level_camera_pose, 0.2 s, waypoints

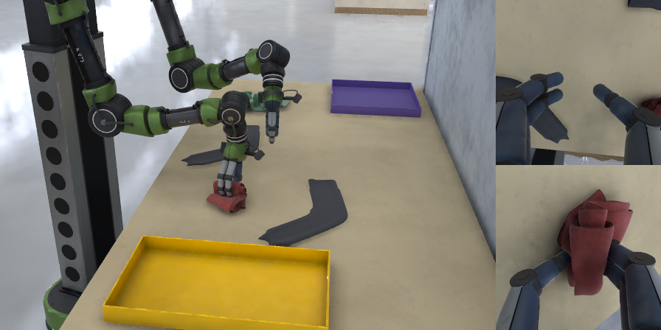R -51 748 1404, -17 91 -39, -37 -42 -83, 12, tips 0 -11 144, 12 19 146, -12 17 147. L 73 654 1588, 0 100 -1, -5 -1 -100, 37, tips 0 27 145, 12 -27 147, -12 -26 146. Base. Camera 1571, 0 43 90, 100 0 0
R487687601483591461463458417012t500500500i500500500m500500500 L518664647500600499495499400037t500500500i500500500m500500500 B500500500

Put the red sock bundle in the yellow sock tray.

R487687601483591462463458417000t500520490i500482494m500480492 L518664647500600499495499400036i500499500
